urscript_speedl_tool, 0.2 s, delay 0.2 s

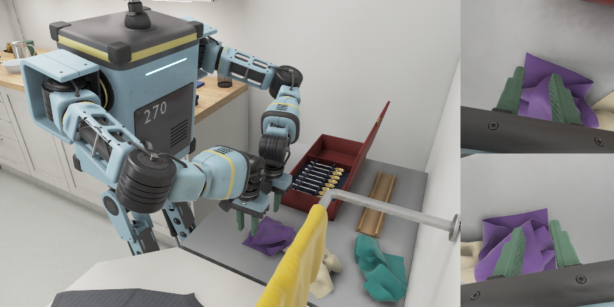R 33 687 751, 1 100 -1, -86 1 52, 32. L 108 690 857, -1 100 1, 83 1 -56, 31. Base. Camera 750, -1 50 86, 100 2 0

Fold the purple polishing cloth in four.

speedl(in_tool([0.000, 0.000, 0.000, 0.00, 0.00, 0.00]), a=5) # right
rq_move(182) # right
speedl(in_tool([0.000, -0.002, 0.040, 0.00, 0.00, 0.10]), a=5) # left
rq_move(184) # left
set_base([0.000, 0.000, 0.00])
